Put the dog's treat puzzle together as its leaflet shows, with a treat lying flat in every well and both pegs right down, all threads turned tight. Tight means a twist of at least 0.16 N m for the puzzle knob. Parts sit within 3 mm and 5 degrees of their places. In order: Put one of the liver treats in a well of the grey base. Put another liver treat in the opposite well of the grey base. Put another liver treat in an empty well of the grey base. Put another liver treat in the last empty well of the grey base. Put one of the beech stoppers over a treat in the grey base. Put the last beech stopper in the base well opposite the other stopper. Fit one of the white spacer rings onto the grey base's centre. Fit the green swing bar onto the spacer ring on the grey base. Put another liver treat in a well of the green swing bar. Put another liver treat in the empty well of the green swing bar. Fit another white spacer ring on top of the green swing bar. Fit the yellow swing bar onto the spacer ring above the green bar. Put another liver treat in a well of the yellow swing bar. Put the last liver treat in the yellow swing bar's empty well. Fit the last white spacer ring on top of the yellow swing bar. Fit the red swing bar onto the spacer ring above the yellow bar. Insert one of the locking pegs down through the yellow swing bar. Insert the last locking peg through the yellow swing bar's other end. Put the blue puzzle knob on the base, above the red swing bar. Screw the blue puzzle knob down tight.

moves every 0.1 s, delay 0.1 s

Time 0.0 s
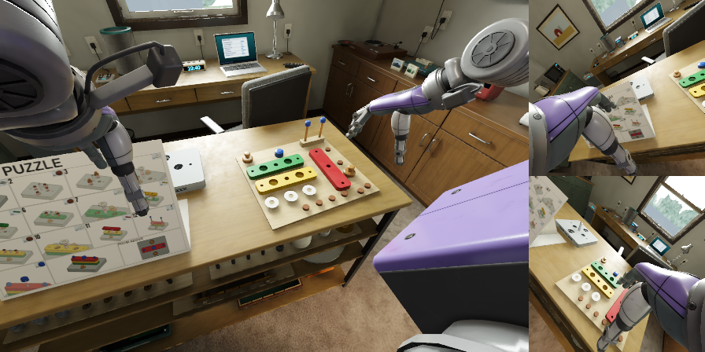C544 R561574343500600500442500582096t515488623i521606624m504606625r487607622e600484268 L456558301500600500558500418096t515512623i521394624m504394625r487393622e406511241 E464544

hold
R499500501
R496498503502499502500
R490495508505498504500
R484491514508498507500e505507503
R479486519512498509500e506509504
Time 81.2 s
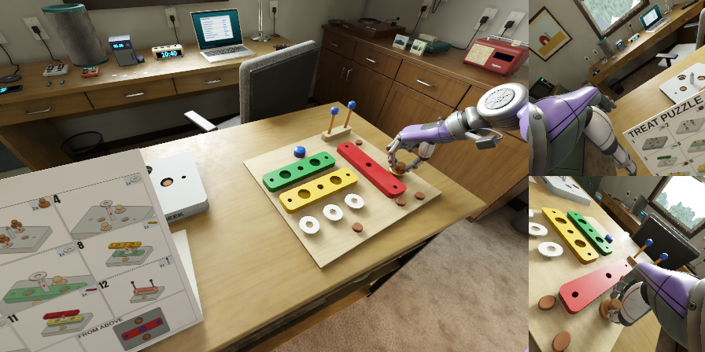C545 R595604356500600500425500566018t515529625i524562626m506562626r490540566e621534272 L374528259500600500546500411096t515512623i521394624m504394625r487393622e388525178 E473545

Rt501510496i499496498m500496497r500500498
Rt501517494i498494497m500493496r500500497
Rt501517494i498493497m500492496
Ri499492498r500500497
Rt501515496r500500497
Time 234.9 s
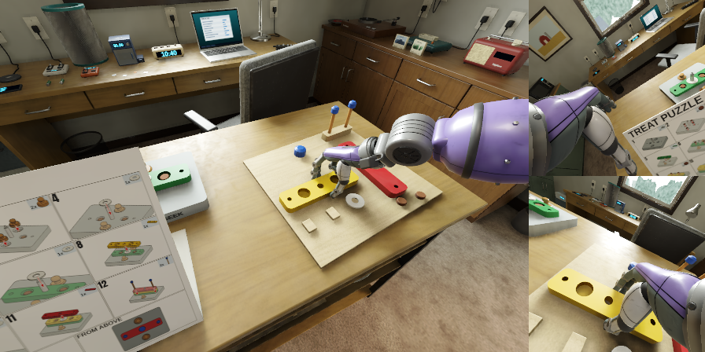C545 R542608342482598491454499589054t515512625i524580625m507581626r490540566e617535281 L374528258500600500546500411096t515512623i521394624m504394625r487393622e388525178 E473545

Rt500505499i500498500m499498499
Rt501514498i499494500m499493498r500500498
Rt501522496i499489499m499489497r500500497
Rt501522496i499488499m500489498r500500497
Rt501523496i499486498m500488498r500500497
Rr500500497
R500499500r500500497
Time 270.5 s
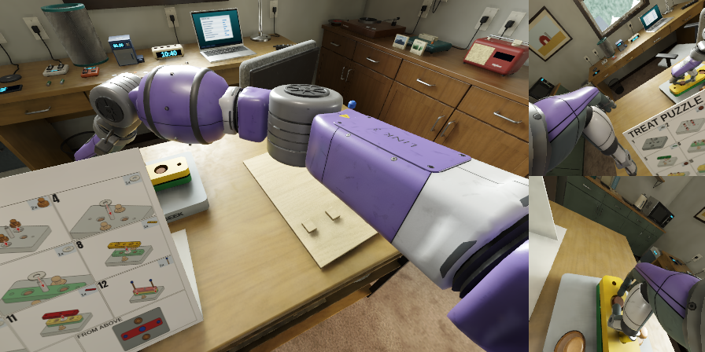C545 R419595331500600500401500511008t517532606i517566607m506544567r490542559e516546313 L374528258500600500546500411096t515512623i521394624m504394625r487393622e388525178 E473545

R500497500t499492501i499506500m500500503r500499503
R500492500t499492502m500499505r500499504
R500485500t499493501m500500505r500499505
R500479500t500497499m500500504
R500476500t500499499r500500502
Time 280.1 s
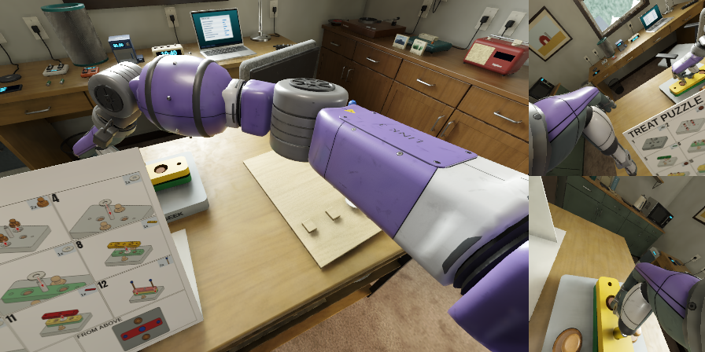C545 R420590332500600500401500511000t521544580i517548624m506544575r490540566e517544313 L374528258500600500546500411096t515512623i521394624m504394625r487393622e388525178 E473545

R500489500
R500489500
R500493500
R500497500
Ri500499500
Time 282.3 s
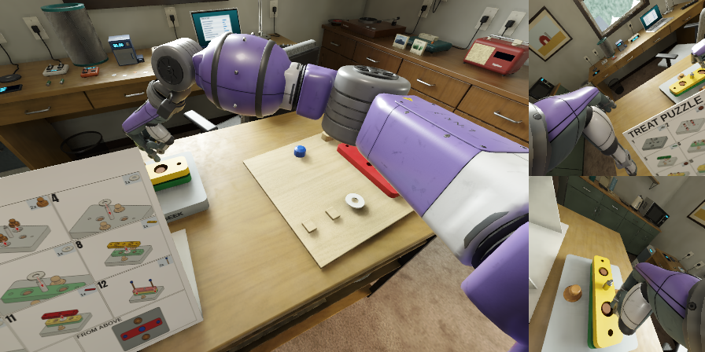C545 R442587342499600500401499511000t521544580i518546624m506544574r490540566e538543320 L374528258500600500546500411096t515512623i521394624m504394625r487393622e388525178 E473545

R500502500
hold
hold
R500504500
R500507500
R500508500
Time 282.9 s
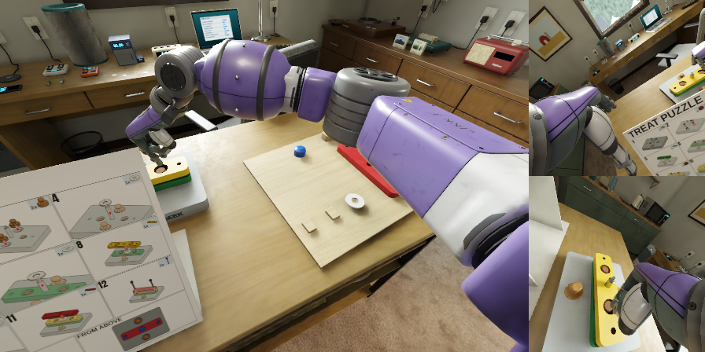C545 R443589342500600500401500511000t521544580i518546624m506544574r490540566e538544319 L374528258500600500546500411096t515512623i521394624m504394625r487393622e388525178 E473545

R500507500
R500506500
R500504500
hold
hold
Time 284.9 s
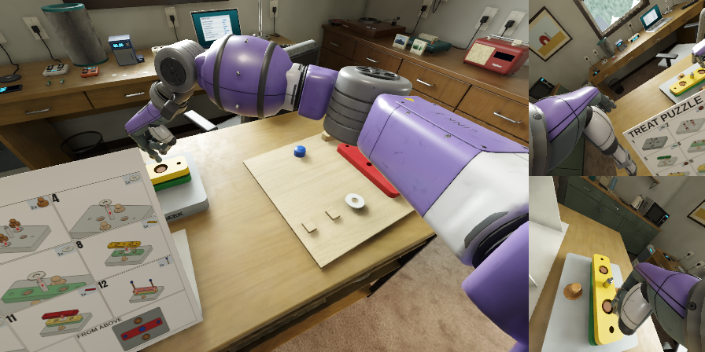C545 R443586342500600500401500511000t521544580i517547624m506544574r490540566e538543320 L374528258500600500546500411096t515512623i521394624m504394625r487393622e388525178 E473545

hold
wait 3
R501501506
R502502513
R504503521
R506505527
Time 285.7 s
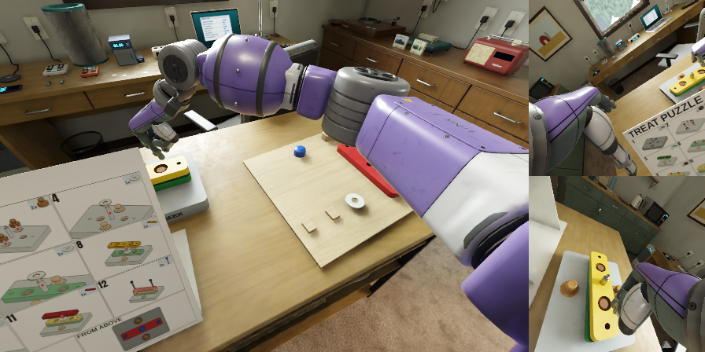C545 R444587347500600500401500511000t521544580i517547624m506544575r490540566e537544319 L374528258500600500546500411096t515512623i521394624m504394625r487393622e388525178 E473545

R506510526
R504515519
R502515510
R501513502
R501508498e503500501
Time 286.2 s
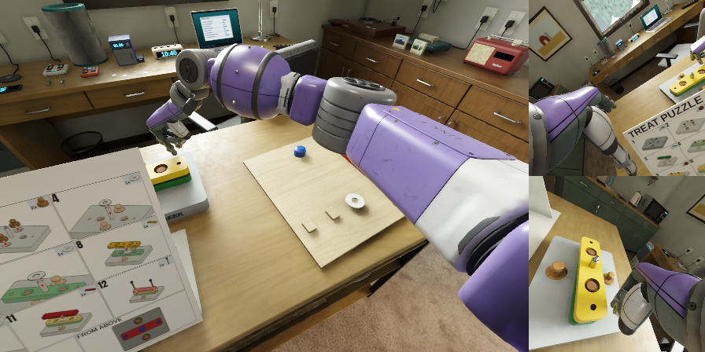C545 R446593356500600500401500511000t521544580i517547624m506544575r490540566e534547318 L374528258500600500546500411096t515512623i521394624m504394625r487393622e388525178 E473545

R502505496
R502501496
hold
R501500499
R500500499
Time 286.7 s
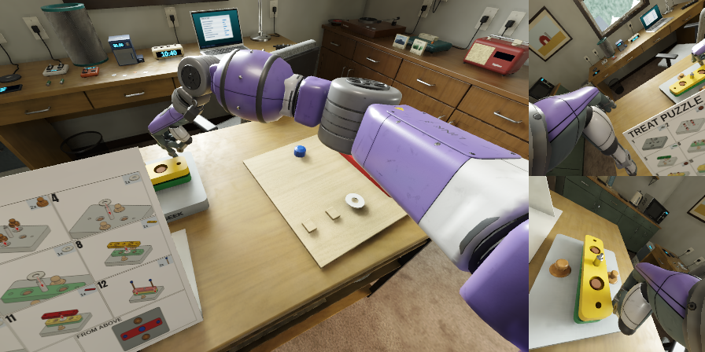C545 R447594354500600500401500511000t521544580i517547624m506544575r490540566e536546319 L374527258500600500546500411096t515512623i521394624m504394625r487393622e388525178 E473545

R500500499
hold
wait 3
R500499499
hold
hold
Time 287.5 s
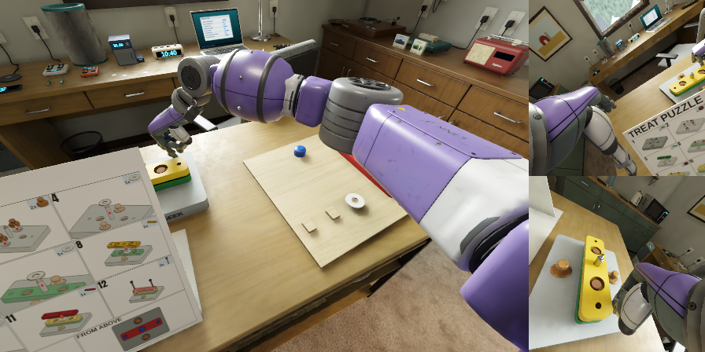C545 R447594354500600500401500511000t521544580i517548624m506544575r490540566e537546319 L374527258500600500546500411096t515512623i521394624m504394625r487393622e388525178 E473545

hold
R499498502
R498495504
R498491504
R500488503
R502480501
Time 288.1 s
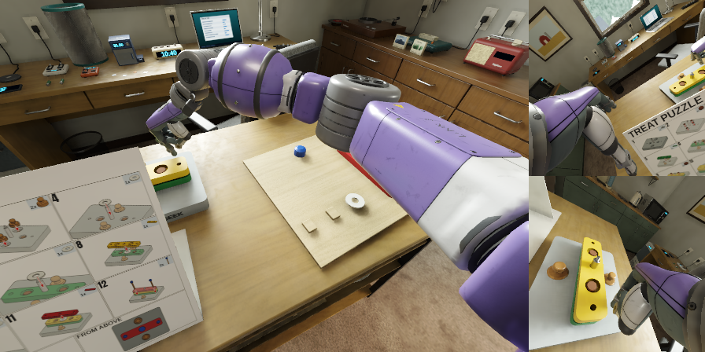C545 R446590355500600500401500511000t521544580i517547624m506544575r490540566e535545319 L374527258500600500546500411096t515512623i521394624m504394625r487393622e388525178 E473545

R505472501
R507469501
R509472501
R508479500
R505486500
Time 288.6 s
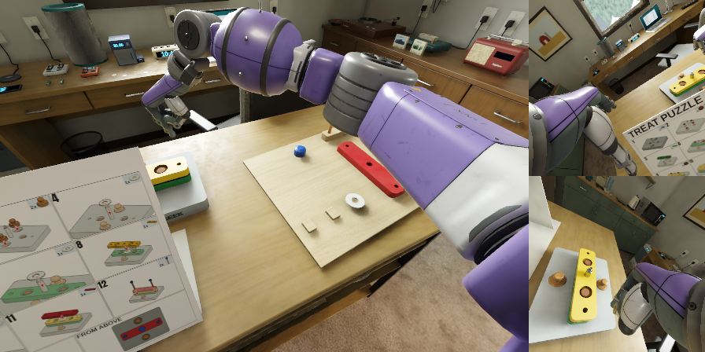C545 R450576356499600500401499511000t521544580i517547624m506544575r490540566e538538320 L374527258500600500546500411096t515512623i521394624m504394625r487393622e388525178 E473545

R503493500
R501498500
hold
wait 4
Rt500501502i499503501
Rt500500515i498517504
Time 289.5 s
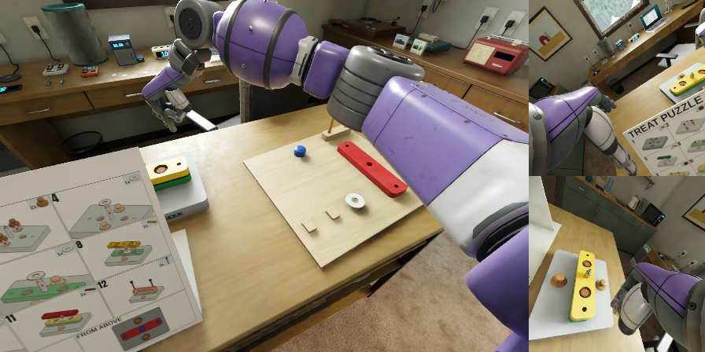C545 R451574356500600500401500511000t521544581i517548625m506544575r490540566e539538320 L374527258500600500546500411096t515512623i521394624m504394625r487393622e388525178 E473545

Rt497483537i497538504
Rt495455541i499548500
Rt495448526
Rt498461506i501524495
Rt499482498
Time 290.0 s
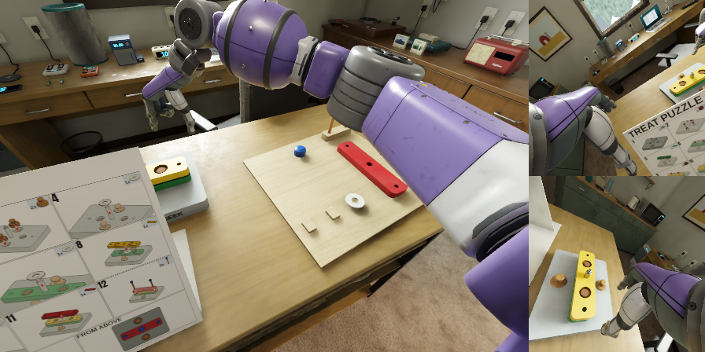C545 R451574356500600500401500511062t515495625i515599626m506544575r490540566e539538320 L374527258500600500546500411096t515512623i521394624m504394625r487393622e388525178 E473545

Rt500493498
hold
hold
R505501499499501500500t499507501i499494501
R512503497499502500500t500512501i500489501
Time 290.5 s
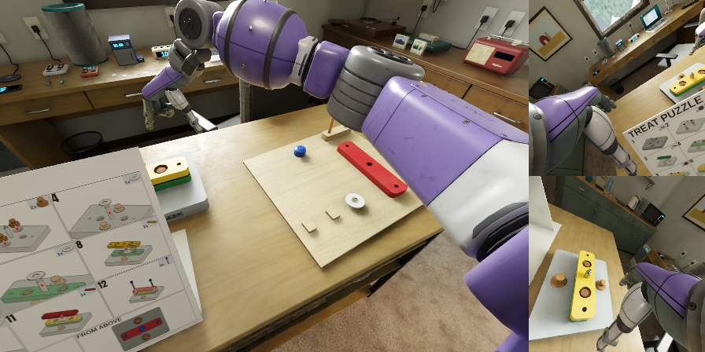C545 R452575355500600499401500512065t515492624i515600625m506544575r490540566e540538320 L374528258500600500546500411096t515512623i521394624m504394625r487393622e388525178 E473545

R523505495499503500500t500514500i500488501e528500502
R533506493498504500500t500512495i500492499
R542507491497505500500t500512488i500491490
R550510489496506500500t501512484i500488484
R553510488496506501500t501508493i500493492
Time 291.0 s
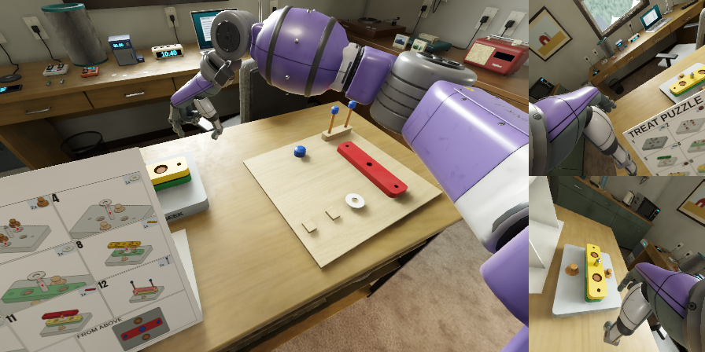C545 R471578351499600496402500520036t516512613i515582617m506544575r490540566e562540320 L374528258500600500546500411096t515512623i521394624m504394625r487393622e388525178 E473545

R554511487496506501500t499504500i500495497m500500498r500500499
R555512487496507500500t500501497i501498495m500500499r500501500
R555511487496507500500t499501498i500499499r500501500e550500478
R553511488496506501500t500503498i500498500m500500498r500500498e547496475
R554512488496506501500t499498501i499502500m500500501r500499500
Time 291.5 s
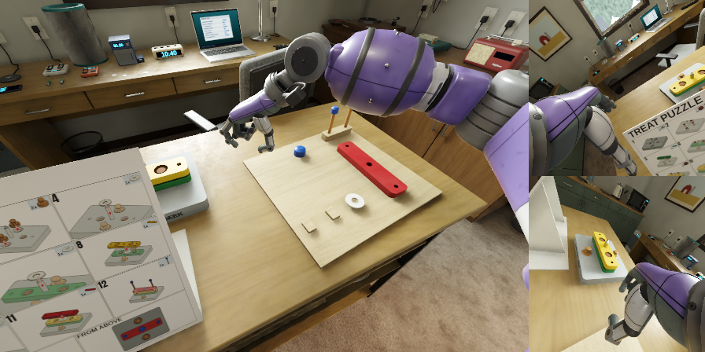C545 R503585343496599490406500533028t515517609i515577612m506544572r490541565e590541308 L374528258500600500546500411096t515512623i521394624m504394625r487393622e388525178 E473545

R555512487496507501500t500500501i500498497m500500501
R553512487496507501500t500502500i501496497m500500498r500500498
R553513488496506501500t501499497i501501497m500500501r500500501
R554514488496506501500t500499499i500501500m500500501r500500501
R554514488496507501500t500498498i499503499
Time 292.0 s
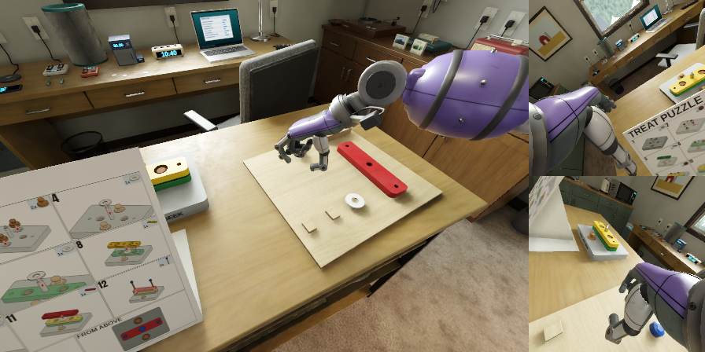C545 R529591336492599485410500543029t516516608i516577608m506544574r490540565e612537289 L374528258500600500546500411096t515512623i521394624m504394625r487393622e388525178 E473545

R554515488496507501500i500501499
R551516488497506501500
R546517489497506501500
R536517492497505501500
R525517495498504501500e505499488
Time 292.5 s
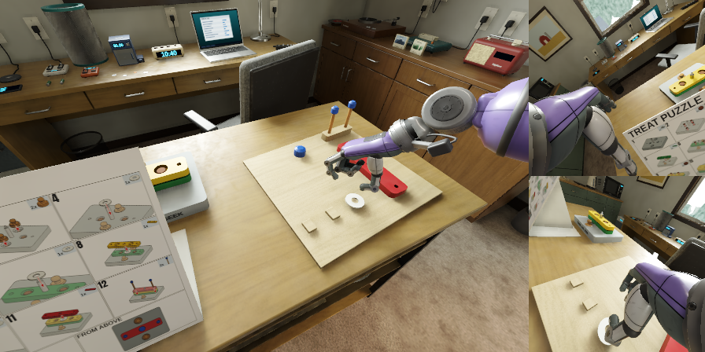C545 R554600330488597480416500554030t516516607i516578607m506544574r490540566e621529272 L374528258500600500546500411096t515512623i521394624m504394625r487393622e388525178 E473545

R512516497
R504513499
R500508500
hold
R500500500
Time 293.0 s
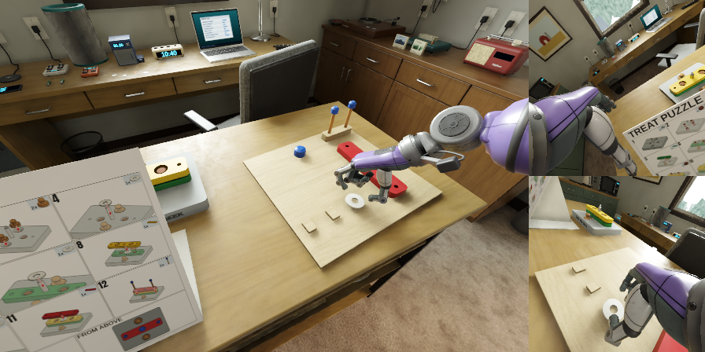C545 R557605329487597480417500555030t516516607i516578607m506544574r490540566e621530271 L374528258500600500546500411096t515512623i521394624m504394625r487393622e388525178 E473545

hold
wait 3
R500502500
R500505499
R499508499
R499509499
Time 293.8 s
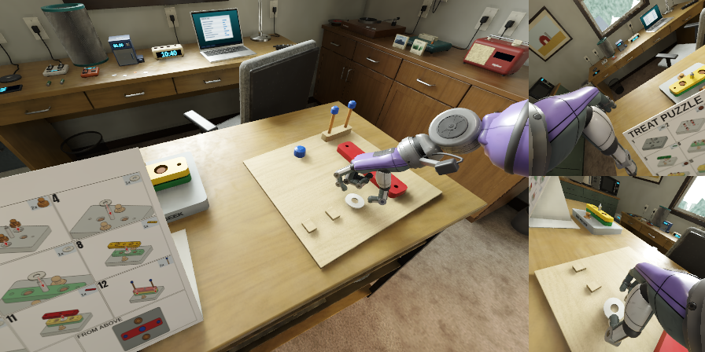C545 R557608329487597480417500555030t516516607i516578607m506544574r490540566e621531272 L374528258500600500546500411096t515512623i521394624m504394625r487393622e388525178 E473545

R500509500
R500509500
R500508500
R500505500
R500502500
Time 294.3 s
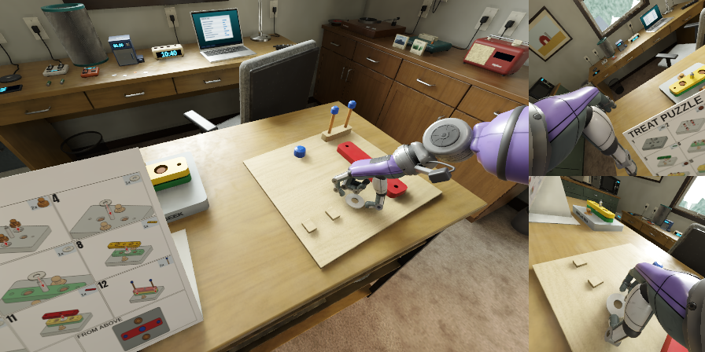C545 R557611329487597480417500555030t516516607i516578607m506544574r490540566e621532273 L374528258500600500546500411096t515512623i521394624m504394625r487393622e388525178 E473545

hold
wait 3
Rt501504499i500495500
hold
Ri501495500
Rt501504500i501495500
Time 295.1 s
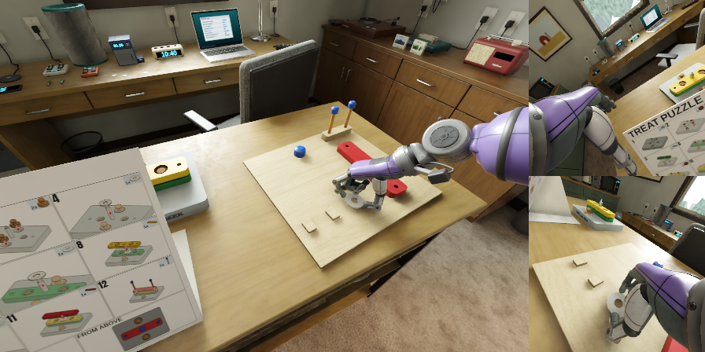C545 R557611329487597480417500555025t516519606i516574607m506544574r490540566e621532273 L374528258500600500546500411096t515512623i521394624m504394625r487393622e388525178 E473545

Rt500502500i500498500
hold
Rt500503499i500497499m500500497r500500497
hold
Rt500504499i501496499m500500497r500500497
Rm500500497r500500497
Rm500500497
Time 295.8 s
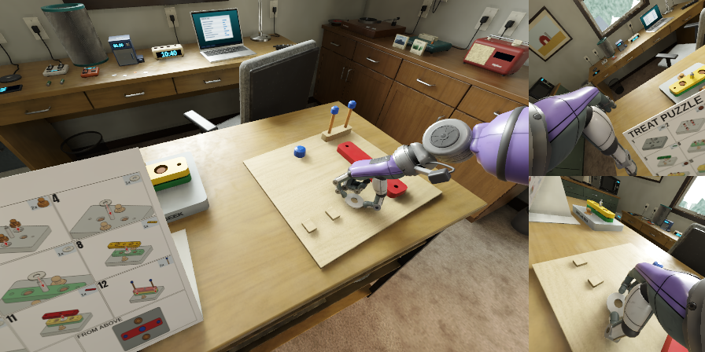C545 R557611329487597480417500555024t517519607i517573607m506544570r490540562e621531273 L374528258500600500546500411096t515512623i521394624m504394625r487393622e388525178 E473545

Rm500500497r500500497
hold
Rm500500497r500501498
hold
hold
R500498500i500496499m500501499r500501499
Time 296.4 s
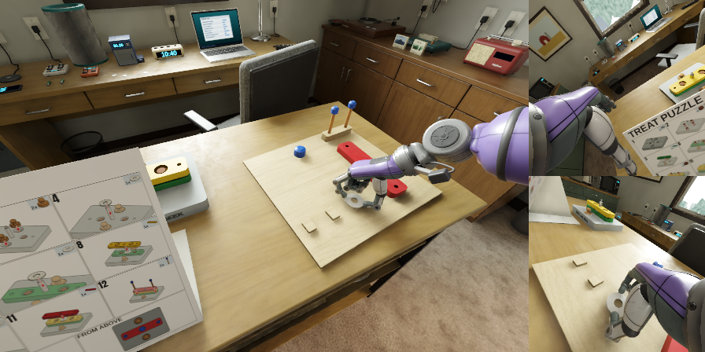C545 R557611329487597480417500555024t516519607i517573607m506544565r490541558e621531273 L374528258500600500546500411096t515512623i521394624m504394625r487393622e388525178 E473545

R500496500
R500493500t500503499r500501499
R500491500t500502499i500497499m500500501r500500501
R499489500m500499502
R497487500r500500502
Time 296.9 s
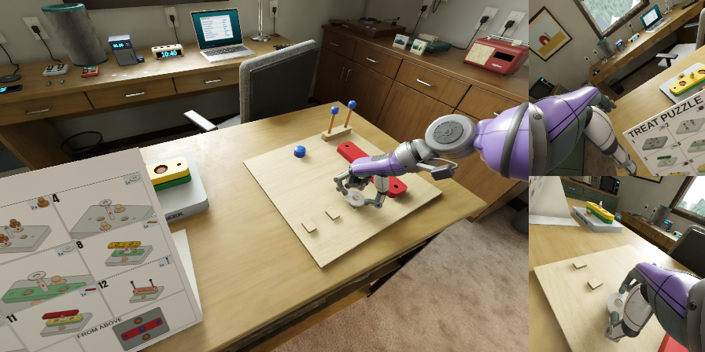C545 R557607329487597480417500555024t516520607i516573608m506544566r490542558e621530272 L374528258500600500546500411096t515512623i521394624m504394625r487393622e388525178 E473545

R489482501500499500500m500500502
R479478501500498500500
R465478502499497500500
R455480502499496500500
R448482503500496501500
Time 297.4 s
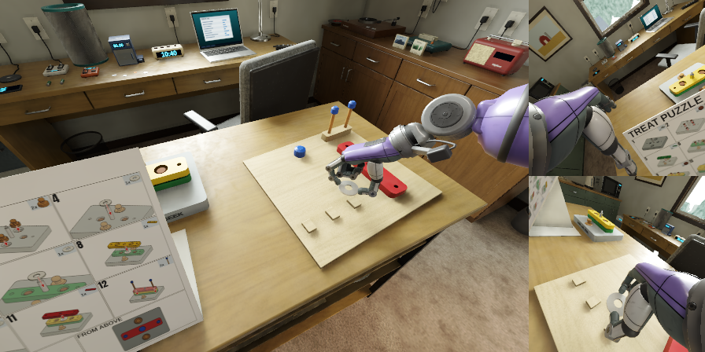C545 R545598330488597479415501552024t516520607i516573608m506544568r490542560e619532277 L374528258500600500546500411096t515512623i521394624m504394625r487393622e388525178 E473545

R448485503500496501500
R447487503500496500500
R446488503500496500500
R446490503500496500500
R447490503501496501500e464510535
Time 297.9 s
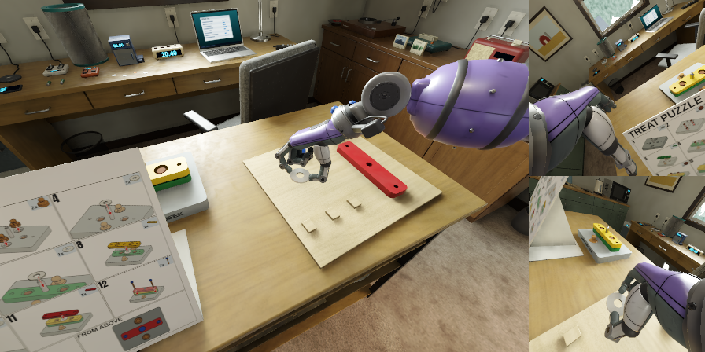C545 R516590331490597478411501545024t516520607i516573608m506544568r490542560e605541297 L374528258500600500546500411096t515512623i521394624m504394625r487393622e388525178 E473545

R446490502501496501500e462506533
R445491502500496500500e457506532
R447492503500497500500e455505528
R446492503501497501500e453503525
R446493503501496501500e450502522
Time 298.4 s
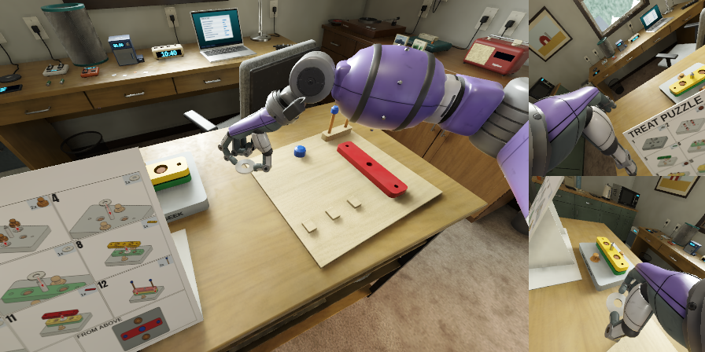C545 R487585333491597477408501539024t516520607i516573608m506544568r490542560e581544313 L374528258500600500546500411096t515512623i521394624m504394625r487393622e388525178 E473545

R446493502500496500500e449501518
R445493503501496500500t500502499e446499515
R445495503501496501500t500503499m500500499e448499510
R445495503501496501500t500504499i501495499r500500499
R446496503501496500500m500500498
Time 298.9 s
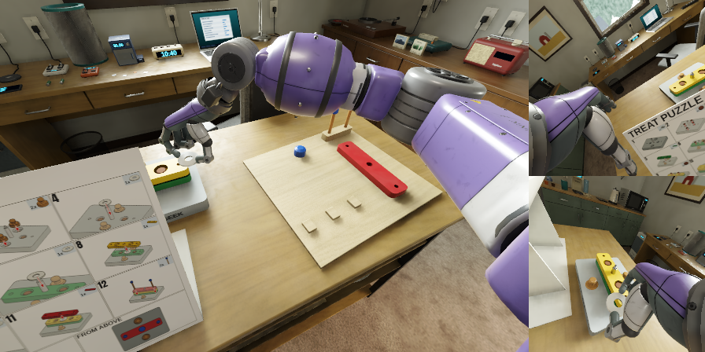C545 R454581335493597476405501531024t516520607i516573608m506544567r490542559e552543320 L374528258500600500546500411096t515512623i521394624m504394625r487393622e388525178 E473545

R447499503501496500500r500500498
R453501503500497501500m500500498
R463505502500498501500
R474509501501499501500
R487512502
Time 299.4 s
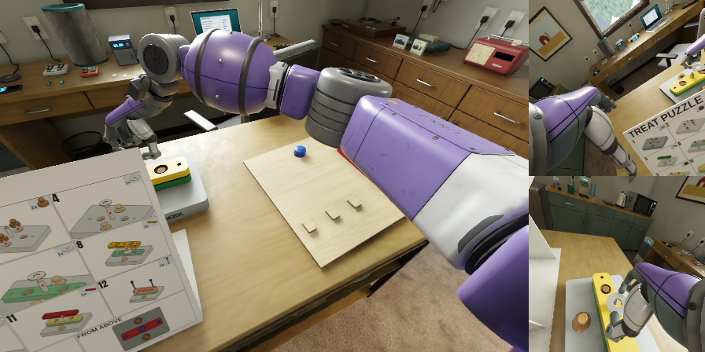C545 R432582336494597476403501525024t516520607i517573608m506544565r490542557e527544317 L374528258500600500546500411096t515512623i521394624m504394625r487393622e388525178 E473545

R496512501
R500507501t500502499i500497499m500500501r500500501
Rm500500502r500500502
hold
R500500500500499500500m500500502
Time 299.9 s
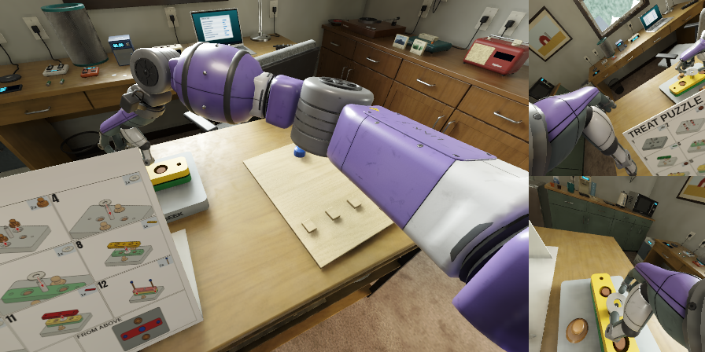C545 R430586336494597476403500525024t516520607i516573608m506544566r490542559e526545317 L374528258500600500546500411096t515512623i521394624m504394625r487393622e388525178 E473545

hold
R500500500500500500500
hold
hold
R500502500
R500504500
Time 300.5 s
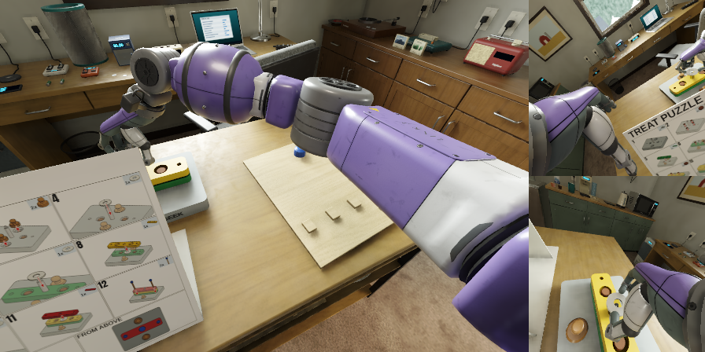C545 R430586336494597476403500525024t516520607i516573608m506544567r490542559e525546317 L374528258500600500546500411096t515512623i521394624m504394625r487393622e388525178 E473545

R500505500
R500505499
R500505499e502500500
R500504500e500498501
R500502501
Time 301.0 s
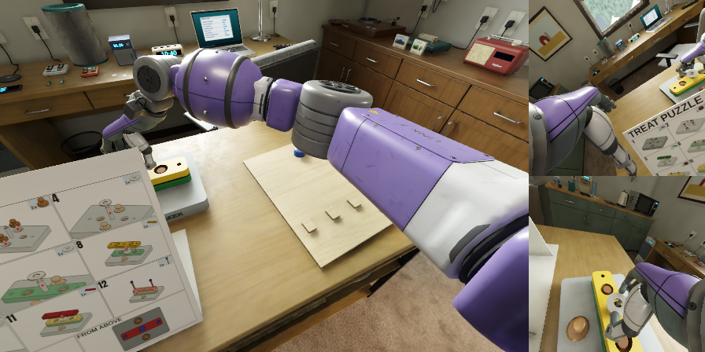C545 R430589336494597477403500525024t516520607i516573608m506544567r490542559e526546317 L374527258500600500546500411096t515512623i521394624m504394625r487393622e388525178 E473545

R500502500
R500503500
R500503500
R500502500
R500502500
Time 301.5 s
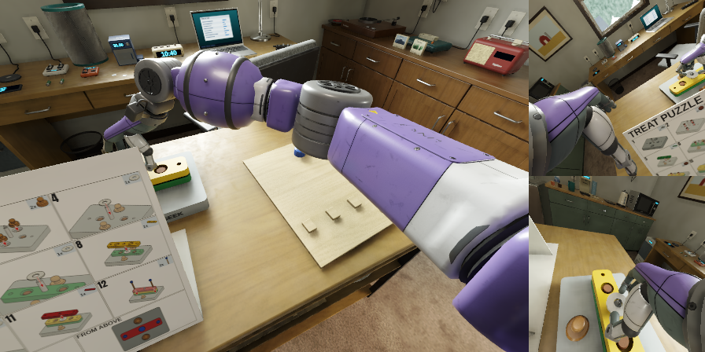C545 R430590336494597476403500525024t516520607i516573608m506544567r490542559e526546316 L374527258500600500546500411096t515512623i521394624m504394625r487393622e388525178 E473545

R500502500
R500502500
R500502500
hold
hold
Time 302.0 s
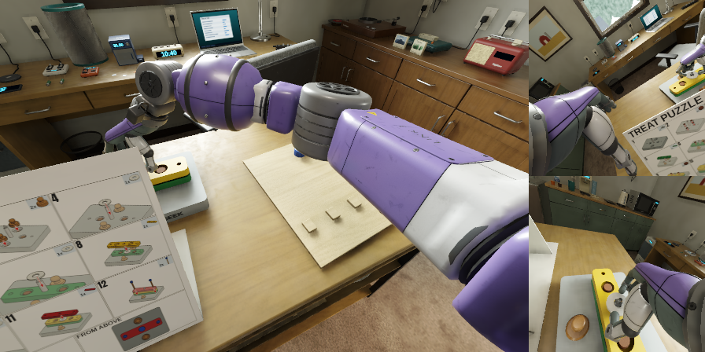C545 R430591336494597476403500525024t516520607i516573608m506544567r490542559e526547316 L374527258500600500546500411096t515512623i521394624m504394625r487393622e388525178 E473545

hold
R500501500
R500503500
R500505500
R500505500
R500505500
R500505500
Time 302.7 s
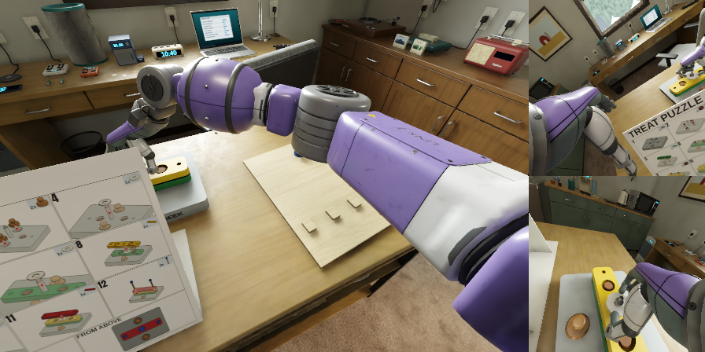C545 R430593336494597476403500525024t516520607i516573608m506544567r490542559e526548316 L374527258500600500546500411096t515512623i521394624m504394625r487393622e388525178 E473545

R500504500
R500503500
hold
hold
hold
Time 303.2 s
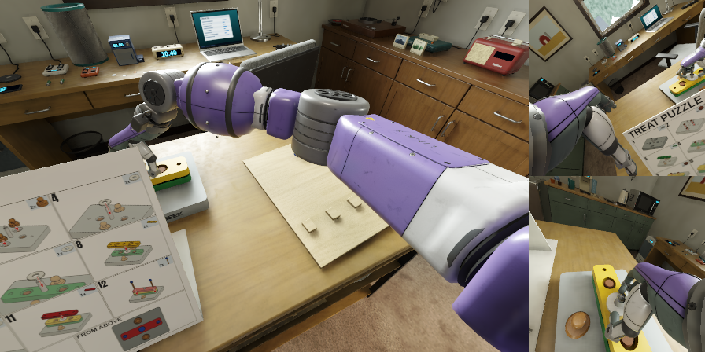C545 R430595336494597476403500525024t516520607i516573608m506544567r490542559e526549316 L374527258500600500546500411096t515512623i521394624m504394625r487393622e388525178 E473545

Rt500501500i500498500
R500500500t499500500i500499500
Rt500499500i500501500
R500501500t500498500i500502500
Rt500497500i500504500
Rt500496500i500505499m500499503r500499503
Rm500499505r500499505
